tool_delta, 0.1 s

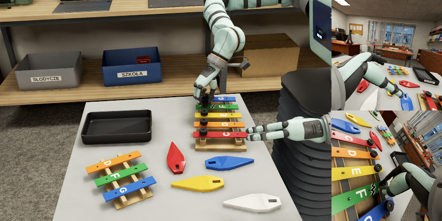R 102 545 942, 1 100 0, -86 1 -51, 9, tips 14 23 104, 13 53 105, 6 36 60. L 197 431 617, -64 49 60, 76 29 58, 81, tips 13 10 103, 18 -89 104, 3 -89 105. Camera 1395, -2 52 86, 100 4 0

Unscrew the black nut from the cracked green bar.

R500500500499500443491t500509498i501492498m500500497 L500500500500500500500
